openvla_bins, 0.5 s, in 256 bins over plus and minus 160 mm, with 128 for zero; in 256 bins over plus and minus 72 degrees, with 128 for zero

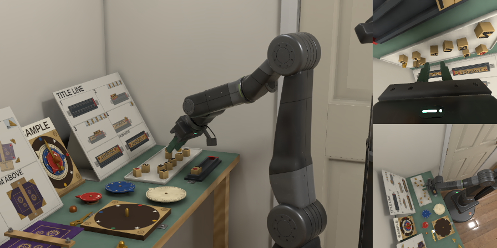R -40 76 1779, -51 62 60, -65 19 -74, 27. Base. Camera 584, 0 -97 -25

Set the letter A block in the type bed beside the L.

125 128 130 128 134 130 62 128 128 128
